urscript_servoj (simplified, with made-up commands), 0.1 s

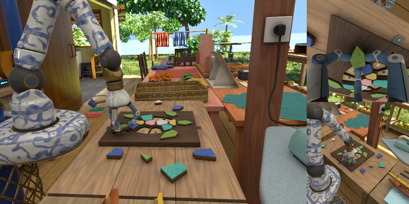R joints -48 19 -48 137 29 27 -107, 385 17 33, 9 -1 -100, 12 99 0, 36, tips 0 -27 132, 22 13 133, -22 13 132. Torso joints 507. Base. Camera 578 -705 348, -10 95 -28, 100 9 -4
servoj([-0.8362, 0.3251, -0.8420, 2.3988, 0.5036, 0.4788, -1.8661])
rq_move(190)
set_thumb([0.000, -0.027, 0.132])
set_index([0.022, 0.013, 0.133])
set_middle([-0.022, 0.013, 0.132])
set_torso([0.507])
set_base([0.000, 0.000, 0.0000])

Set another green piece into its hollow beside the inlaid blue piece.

servoj([-0.7882, 0.3426, -0.7968, 2.4034, 0.5475, 0.4581, -1.9135])
rq_move(217)
set_thumb([0.000, -0.024, 0.131])
set_index([0.016, 0.009, 0.129])
set_middle([-0.017, 0.009, 0.129])
set_base([0.000, 0.000, 0.0001])
